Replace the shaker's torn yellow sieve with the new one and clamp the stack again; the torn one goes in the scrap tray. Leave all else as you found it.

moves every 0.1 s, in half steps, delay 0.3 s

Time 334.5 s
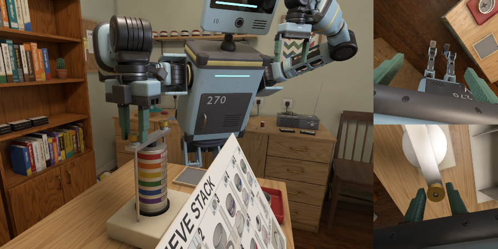C514 R473543371500600500594500467037e442504440 L599497469500600499404500471110e662478496

R500500500500392500500
R500498500500392500500
R500500500500390500500
R500502500500390500500
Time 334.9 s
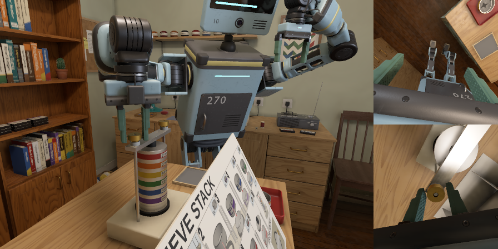C514 R473543371500600500588500548037e442503440 L599497469500600499404500471110e662478496

R500502500500390498500
R500500500500392498500
R500500500500392500500
R500500500500392500500e500494502
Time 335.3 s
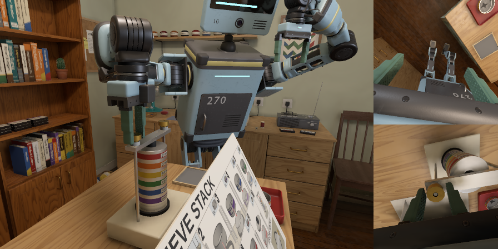C514 R473543371500600500534500594037e442504440 L599497469500600499404500471110e662478496

R500500500500390500500
R500498500500390500500
R500502500500390500500
R500500500500392498500
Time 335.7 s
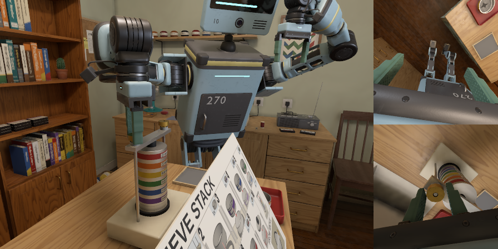C514 R473543371500600500444500583037e442504440 L599497469500600499404500471110e662478496

R500500500500400498500
R500500500500438500500
R500500500500478502500
R500500500500496500500
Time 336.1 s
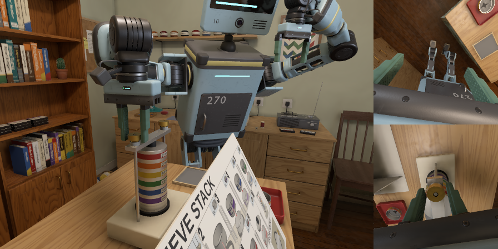C514 R473543371500600500401500516037e442504440 L599497469500600499404500471110e662478496

hold
hold
R500500500500508500479
R500500500500522500500
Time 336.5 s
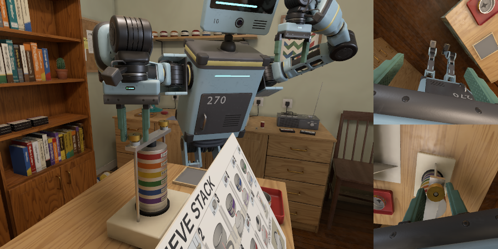C514 R473543371500600500400500497037e442504440 L599497469500600499404500471110e662478496

R500500500500556500500
R500500500500592500500e500494498
R500500500500606500500
R500500500500608500500
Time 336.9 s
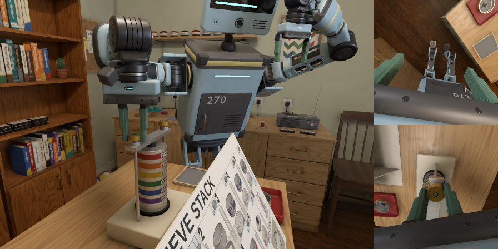C514 R473543371500600500401500510028e442504440 L599497469500600499404500471110e662478496

R500500500500610500500
R500500500502610500500
R500500500502610500500
R500500500500608500500
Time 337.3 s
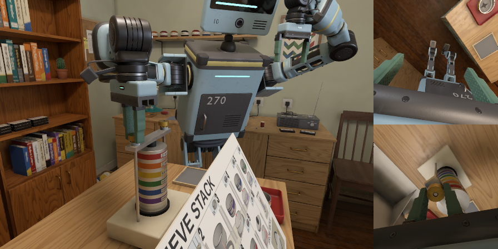C514 R473543371500600500438501578028e441504440 L599497469500600499404500471110e662479496

R500500500500610500500e500494500
R500500500502610500500
R500500500502608500500
R500500500500608500500
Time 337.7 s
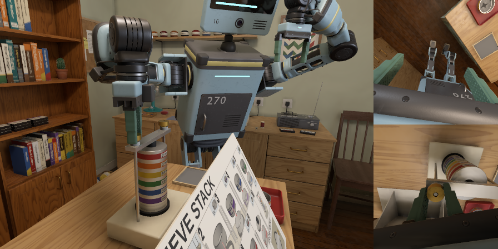C514 R473543371500600500516500599028e442504440 L599497469500600499404500471110e662479496

R500500500500610500500
R500500500500610500500
R500500500500610500500
R500500500500610500500e500494498
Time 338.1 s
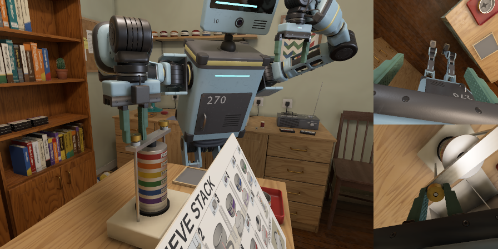C514 R473543371500600500584500555028e442504440 L599497469500600499404500471110e662478496

R500500500502610500500
R500500500502610500500
R500500500500608500500
R500500500500608502500
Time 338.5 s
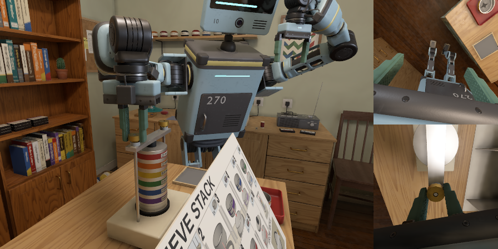C514 R473543371500600500597500474028e442503440 L599497469500600499404500471110e662478496

R500500500500610502500
R500500500500610500500
R500500500500610500500e500494500
R500500500500610500500
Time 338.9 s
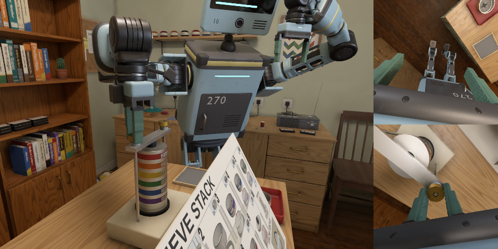C514 R473543371500600500546500411028e442504440 L599497469500600499404500471110e662478496

R500500500500610500500
R500500500500602500500
R500500500500564500500
R500500500500522500500
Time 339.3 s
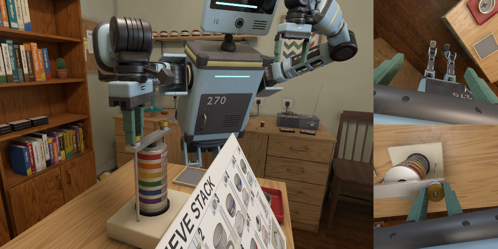C514 R473543371500600500466500406028e441503440 L599497469500600499404500471110e662479496

hold
hold
R500500500500494500515
R500500500500480500509
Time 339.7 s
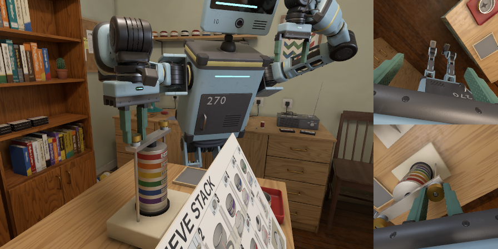C514 R473543371500600500433500426028e442503440 L599497469500600499404500471110e662479496

R500500500500448500500
R500500500500416500500
R500500500500404500500
R500500500500402500500
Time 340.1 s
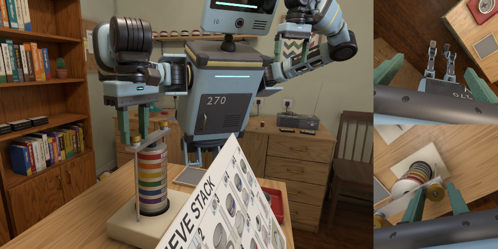C514 R473543371500600500443500418037e442503440 L599497469500600499404500471110e662479496

R500500500500400500500e500494502
R500500500500400500500
R500500500500400500500
R500504500500400500500
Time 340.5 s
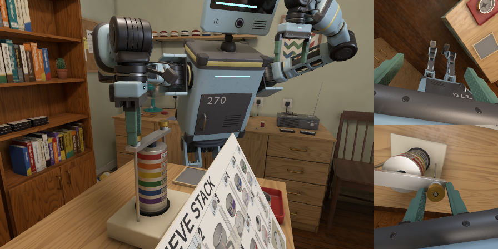C514 R473544371500600500512500401037e442504440 L599497469500600499404500471110e662479496

R500500500500402500500
R500498500500400500500
R500498500500400500500
R500500500500402500500
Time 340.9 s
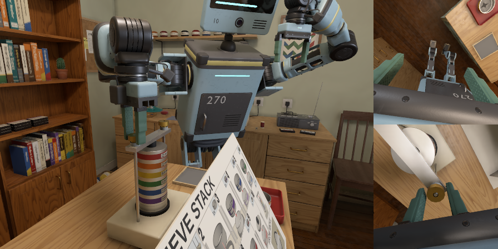C514 R473544371500600500577500436037e442503440 L599497469500600499404500471110e662478496

R500500500500400500500
R500500500500400500500
R500500500500400500500e500494500
R500500500500400500500
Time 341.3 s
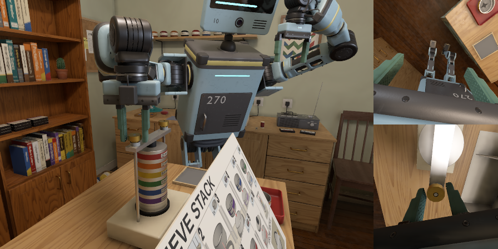C514 R473544371500600500600500507037e442504440 L599497469500600499404500471110e662478496

R500500500500400498500
R500502500500408498500
R500500500500444500500
hold
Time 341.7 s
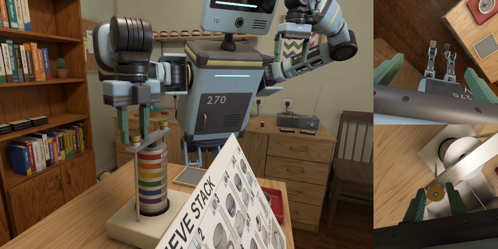C514 R473543371500600500567500574037e442503440 L599497469500600499404500471110e662478496

R500498500500498500500
hold
R500500500500500500479
R500500500500508500500
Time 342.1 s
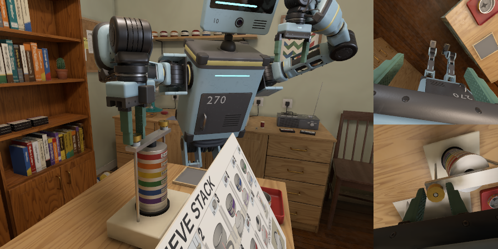C514 R473544371500600500538500592037e442504440 L599497469500600499404500471110e662478496

R500500500500520500500
R500500500500552500500
R500500500500584500500
R500502500500598500500
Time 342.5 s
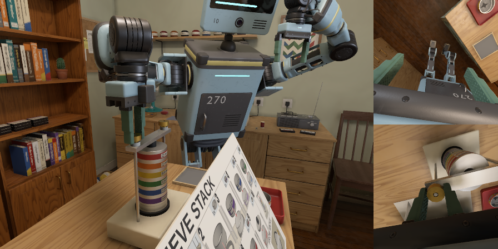C514 R473543371500600500542500591028e442504440 L599497469500600499404500471110e662478496

R500502500500600500500
R500502500500600500500e500494498
R500502500500602500500
R500502500500602500500
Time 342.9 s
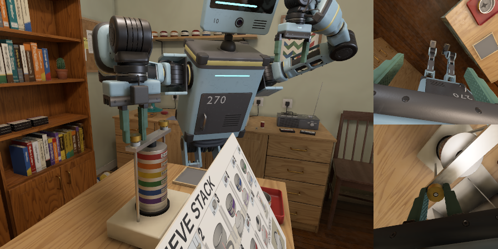C514 R473543371500600500587500550027e442504440 L599497469500600499404500471110e662478496

R500500500500474500500
hold
hold
hold
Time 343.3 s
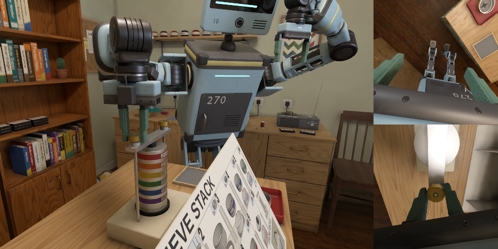C514 R473544371500600500599500488029e441503441 L599497469500600499404500471110e662478496

hold
R500500500500500500515
R500500500500500500512
hold
hold
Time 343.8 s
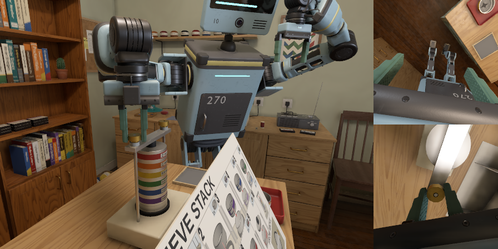C514 R473544371500600500599500517029e441504441 L599497469500600499404500471110e662478496

hold
hold
R500480500
R502462500502494500500
R506458510500464500500
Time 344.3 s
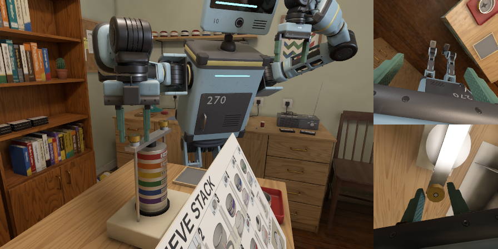C514 R473544371500600500599500517041e441504441 L599497469500600499404500471110e662478496

R510468521500434500500
R510480527500420500500
R510490529500416500506
R510496527500416500500
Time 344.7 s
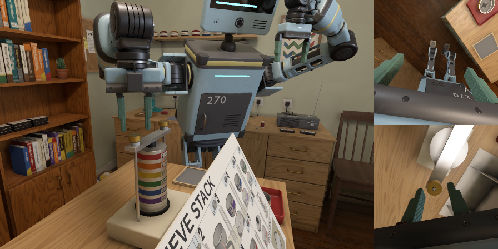C514 R473536372500600500594500535041e442501440 L599497469500600499404500471110e662478496

R513498525500416500503e485494511
R511500525502418500500e488496509
R511498525502416500500
R511502525500416498500
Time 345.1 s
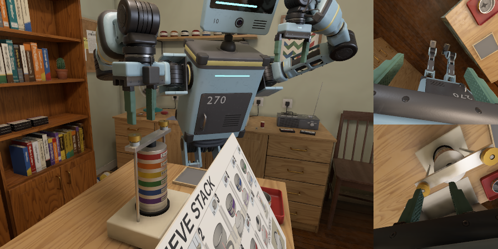C514 R476534379500600500554500584047e439501443 L599497469500600499404500471110e662478496

R511500523500416498503
R509500523500416500500
R509500523500416500500
R511500523502416500500
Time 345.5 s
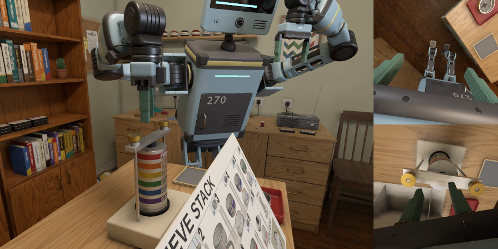C514 R478534384500600500493500600045e436501445 L599497469500600499404500471110e662478496

R511500523502416500500e492500506
R509500523500416500500e490498508
R509498525500416500505e492498506
R510498527500416500500e492498506
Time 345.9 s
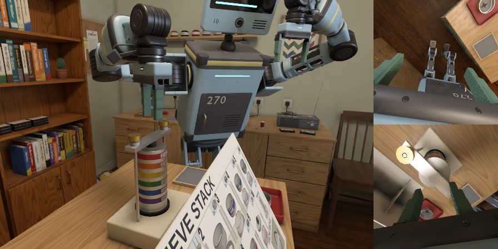C514 R481534389500600500434500576048e434502446 L599497469500600499404500471110e662478496

R512500527500416500500
R510504529502416500500
R509502531502418500505
R511508533500424500497 L500500500
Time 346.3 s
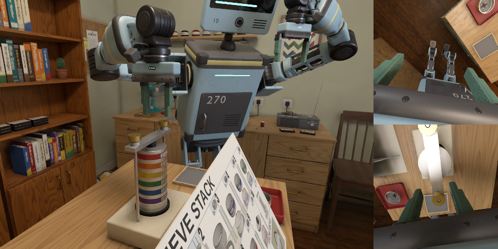C514 R483534395500600499402500521048e432502448 L599497469500600499404500471110e662478496

R511512531500434500500
R506510518502462500500
hold
R500500500500498498500
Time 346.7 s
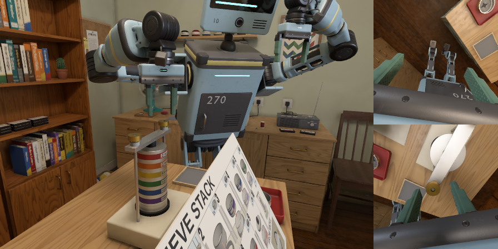C514 R485535402500600499408500462050e429504450 L599497469500600499404500471110e662478496

hold
hold
hold
R502514499
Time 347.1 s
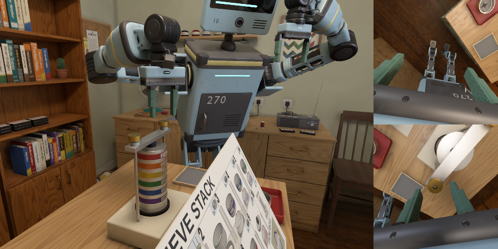C514 R486536403500600500413500451050e429504450 L599497469500600499404500471110e662478496

R502530499
R500532500
R500526502
R500514500
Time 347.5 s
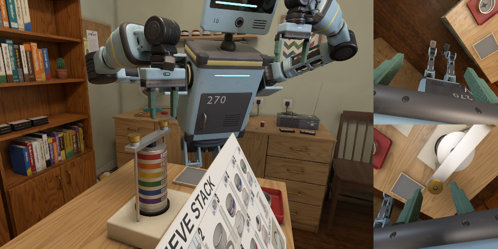C514 R486537403500600500413500451050e428505450 L599497469500600499404500471110e662478496

hold
R500500500
R500500500500500502468
hold
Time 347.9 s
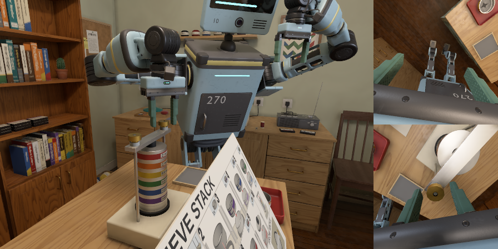C514 R486543403500600500413500452050e428507451 L599497469500600499404500471110e662478496

hold
hold
hold
hold
hold
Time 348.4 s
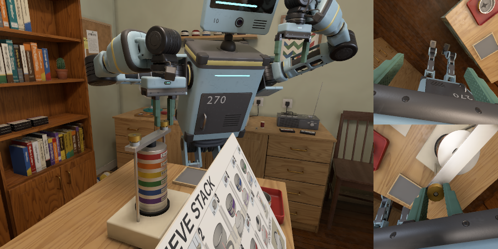C514 R486543403500600500413500451027e428507451 L599497469500600499404500471110e662478496

hold
R498500500500520500500
R498500500500544500500e500496500
R498500500500572500500
R500500500500596500500
R500500500500606500500e497494503
R500500500500608500500
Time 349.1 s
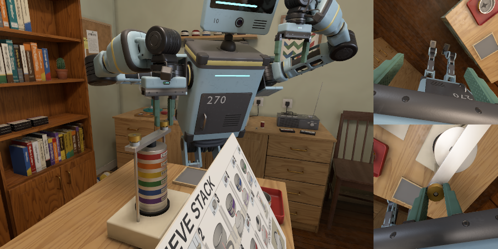C514 R486543403500600500406500466027e428506451 L599497469500600499404500471110e662478496

R500500500498608500500
R500500500498608500500
R500500500498606500500
R500500500498606500500e500496500
